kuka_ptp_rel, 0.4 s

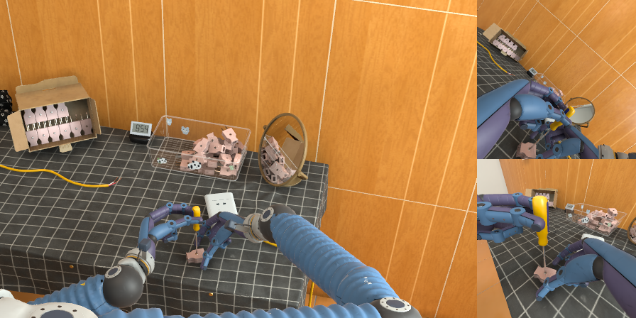R joints 80 66 -94 100 128 -33 -12, 677 -294 627, -31 56 -77, 88 47 -1, 37, tips 15 4 144, 15 78 142, 6 35 80, -9 31 70. L joints 32 2 -60 105 -54 -59 151, 665 -275 746, 67 -74 -1, -74 -67 -3, 13, tips 17 -27 145, 24 -55 142, 7 -55 142, -9 -29 61. Torso joints 217. Camera -521 -616 1936, 76 15 -64, 22 -97 3

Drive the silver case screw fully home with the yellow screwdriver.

R: GRIP(36.9)
L: PTP_REL {A1 -0.19, A2 0.00, A3 0.00, A4 -0.36, A5 -0.36, A6 0.29, A7 0.41}
L: GRIP(0.1)
